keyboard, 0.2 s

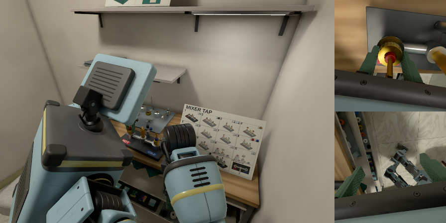R 34 470 313, 0 100 0, -30 0 -95, 110. L -224 604 801, -1 100 1, 80 1 -60, 43. Base. Camera 687, 1 51 86, 100 -1 0

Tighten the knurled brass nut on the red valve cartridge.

L> e24 x8
